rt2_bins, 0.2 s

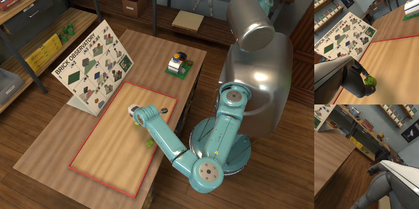R 419 -420 204, 0 0 -100, 98 -20 0, 96, tips 15 -12 123, 21 106 124, 4 106 125. L 488 363 72, 1 1 -100, -89 45 0, 15, tips 15 -25 124, 16 -65 125, 7 -45 63. Base. Camera 229 743 888, 21 -51 -83, -92 -40 1

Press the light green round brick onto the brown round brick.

0 128 128 128 128 128 128 0 128 128 128 128 128 128 128 128 128 112 93 128 128 128 99 255 128 128 128 128 128 128 128 128 128 128 128 128
